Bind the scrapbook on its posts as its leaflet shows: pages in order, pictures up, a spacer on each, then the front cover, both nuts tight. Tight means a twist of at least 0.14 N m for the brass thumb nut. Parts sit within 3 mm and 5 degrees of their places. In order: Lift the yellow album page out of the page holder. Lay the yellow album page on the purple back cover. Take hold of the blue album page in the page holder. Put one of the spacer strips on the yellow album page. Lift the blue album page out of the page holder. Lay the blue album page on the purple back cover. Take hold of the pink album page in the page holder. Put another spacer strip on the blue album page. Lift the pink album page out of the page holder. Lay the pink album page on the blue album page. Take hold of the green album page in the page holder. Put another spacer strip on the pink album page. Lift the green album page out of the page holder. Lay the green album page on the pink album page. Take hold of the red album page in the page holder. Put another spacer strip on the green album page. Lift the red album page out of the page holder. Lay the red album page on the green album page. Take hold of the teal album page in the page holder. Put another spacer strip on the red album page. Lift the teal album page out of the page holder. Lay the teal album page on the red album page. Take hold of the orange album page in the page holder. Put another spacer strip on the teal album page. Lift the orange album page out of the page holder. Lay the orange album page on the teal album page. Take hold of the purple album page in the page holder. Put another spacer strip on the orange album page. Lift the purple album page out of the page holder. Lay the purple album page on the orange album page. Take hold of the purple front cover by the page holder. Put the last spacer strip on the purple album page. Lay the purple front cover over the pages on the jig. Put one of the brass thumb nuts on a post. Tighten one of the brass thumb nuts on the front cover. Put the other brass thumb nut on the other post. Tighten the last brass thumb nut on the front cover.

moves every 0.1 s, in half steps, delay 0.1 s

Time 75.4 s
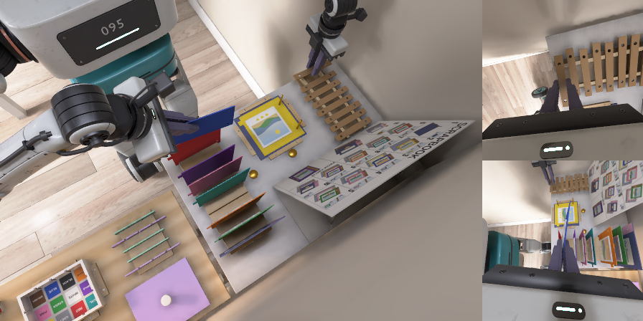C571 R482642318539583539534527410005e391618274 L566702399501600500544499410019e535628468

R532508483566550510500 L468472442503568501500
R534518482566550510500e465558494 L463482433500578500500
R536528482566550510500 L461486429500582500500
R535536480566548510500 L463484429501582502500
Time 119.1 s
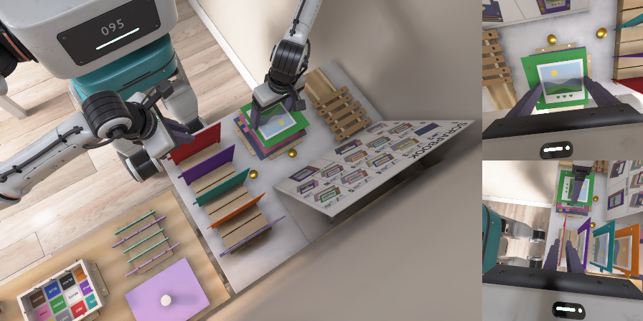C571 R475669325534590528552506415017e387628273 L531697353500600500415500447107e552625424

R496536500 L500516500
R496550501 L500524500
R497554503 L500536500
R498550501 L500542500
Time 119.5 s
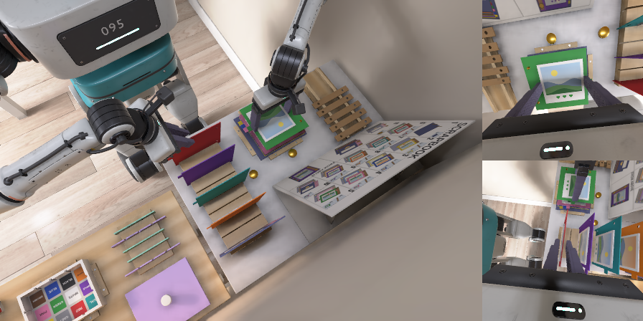C571 R474677325534590528552506415017e386632273 L531701353500600501415500447107e552626424

R498536501 L500534500
R498520501 L500520500500500500510
R500508500 L500508500500500500509
hold
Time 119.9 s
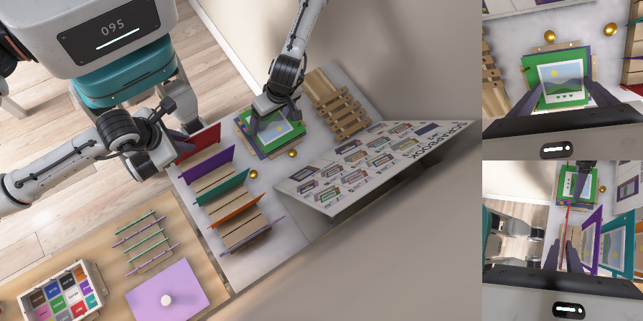C571 R474685325534590528552506415017e384637273 L531708353500600501415500447107e552629423

hold
R501500502500500500483
hold
hold
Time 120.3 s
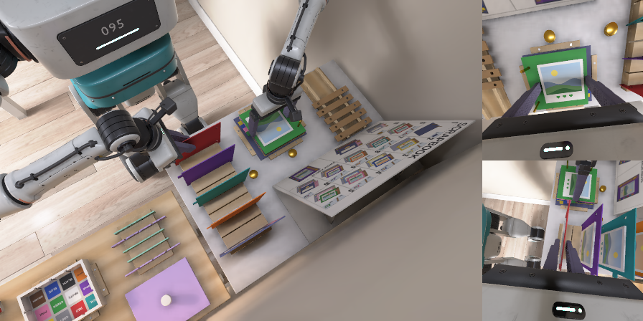C571 R474685325534590528552506415017e384637273 L531708353500600501416500447116e552629423

hold
hold
hold
hold
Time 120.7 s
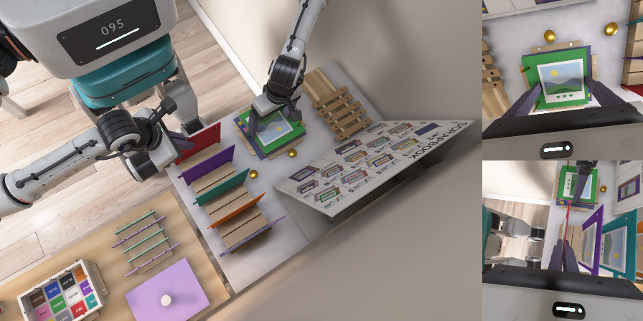C571 R474685325534590528553506415005e384637273 L531708353500600501415500447116e552629423

hold
R498500501495500498500 L500488500
R497500503491500495500 L501474502500498500496
R497500503491500495500 L509458505498492501500
R497498503494500496500 L521452511497480503482
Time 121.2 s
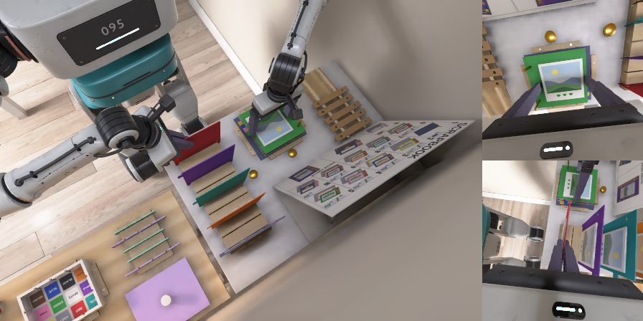C571 R473685326536590526553503415005e384637273 L531705353500600501416500446116e552628423

R498492501 L543456522494462507500
R500480500497500499500 L563466533492446507481
R502462499 L579482542490430506500
R502446499 L591496546486418508481
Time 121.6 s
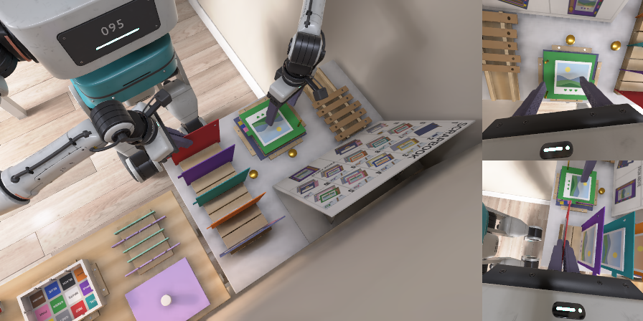C571 R473683327537590524553501415005e384635273 L539696357496600496433495426079e551627435

R500434500e508458499 L597502550485414506500
R499426503e509452501 L600500551484414502481
R500422500 L602500550483414500500
R500422500 L599504549484418498489
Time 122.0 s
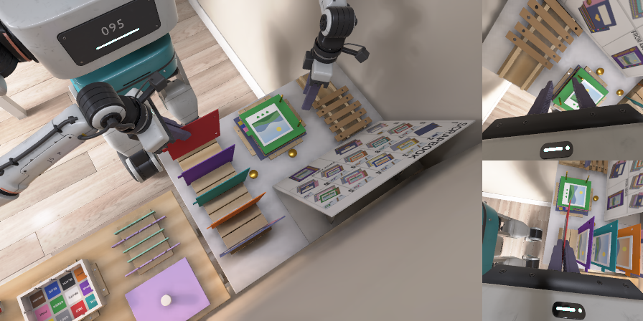C571 R473669326537590523553499415005e386627273 L560695368499598483491482402040e545628453

R500424500 L587514541488430496500
R500424500 L570522535490444495497
R500430500 L546532523494462496500
R501442502 L522538513497480497500
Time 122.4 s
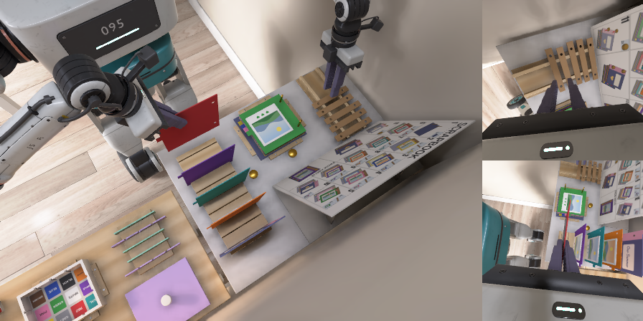C571 R473652326537590523553500415005e388618273 L579698377512596475542472413026e539628462

R500460500 L510532505
R500474500 L503522503500498500500
R500488500 L500510500
hold
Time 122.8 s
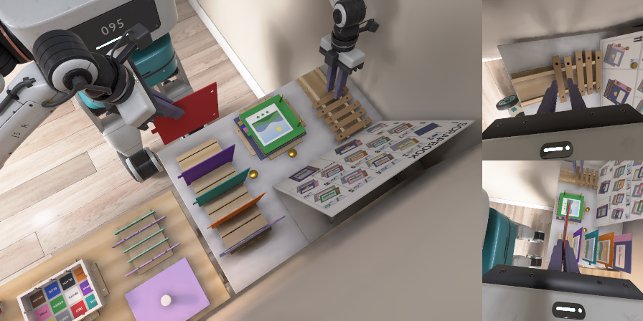C571 R473643327537590523553500415005e390613274 L582705379515596475550471418026e539628462

hold
L497508499
L497516499
L496522501499498498500
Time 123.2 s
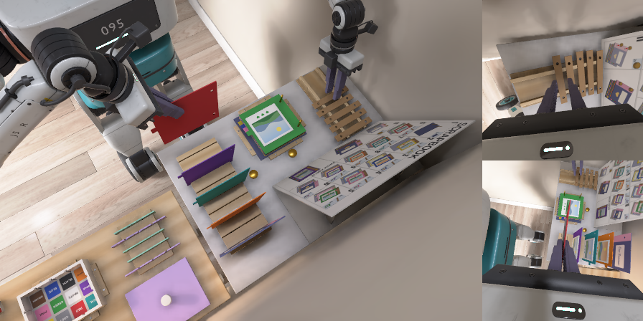C571 R473642327537590523553500415005e390613275 L582706379515596475549471418026e539628462

L498524501
L499520503
L499512503
L497504503
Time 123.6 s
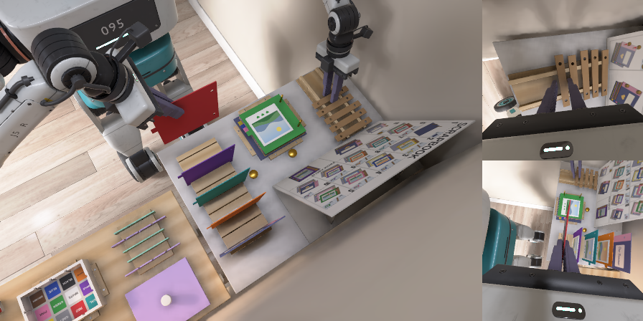C571 R473642327537590523553500415005e390613275 L582711379516596475550470419026e539628462

L494500507503500501500
L497500508514500509500
L500500504528500517500
L499498498533500519500
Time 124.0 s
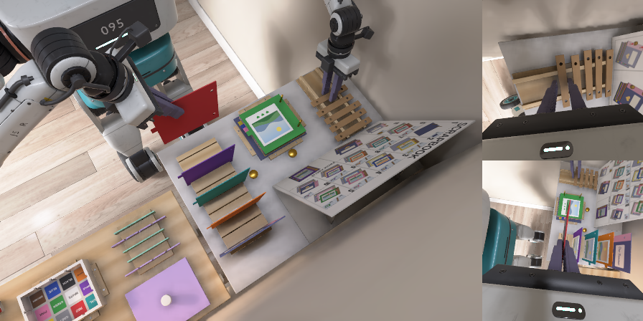C571 R473642327537590523553500415005e390613275 L581711381511598482551479417026e540629460

Re500502500 L499496498531498520500e536496423
L500496500520500512500
hold
hold
